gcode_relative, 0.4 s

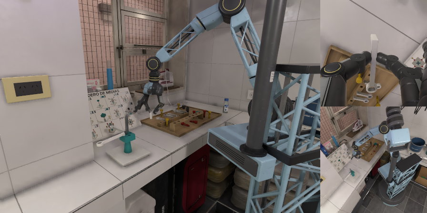R 512 394 176, 4 4 -100, 60 80 5, 4, tips 0 -15 175, 30 100 175, 0 13 177, -30 100 175. Base. Camera -502 727 503, 90 -34 -27, -35 -94 1

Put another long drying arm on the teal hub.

G91 G1 X-75.2 Y78.8 Z5.9 A0.9 B-1.3 C-17.0 S0.0
